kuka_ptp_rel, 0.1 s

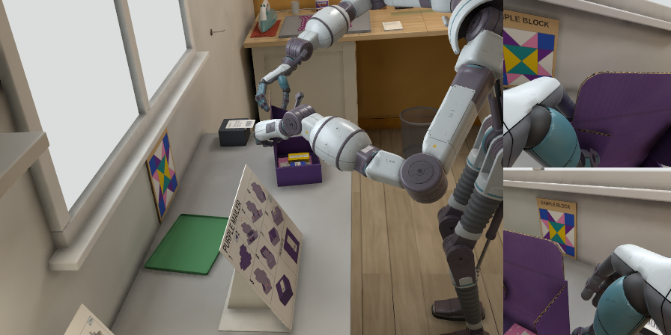R joints 92 54 -100 101 77 -23 45, 726 -127 1018, -4 51 -86, 96 26 11, 43, tips 21 23 153, 30 87 154, 6 86 154. L joints 42 42 -38 105 52 -48 57, 714 100 990, 4 -68 -73, -100 -5 0, 4, tips 22 -37 153, 30 -62 154, 6 -62 153. Torso joints 551. Base. Camera 398 1988 1941, 18 -86 -48, -98 -14 -11

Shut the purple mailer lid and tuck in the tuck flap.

R: PTP_REL {A1 1.22, A2 0.31, A3 0.31, A4 0.42, A5 2.98, A6 -0.25, A7 -8.22}
R: GRIP(40.2)
R: SET_thumb({thumb_x -0.2, thumb_y 1.4, thumb_z 0.0})
L: GRIP(0.0)
L: SET_thumb({thumb_x 0.5, thumb_y -2.2, thumb_z -0.4})
L: SET_index({index_x -0.6, index_y 1.4, index_z -0.6})
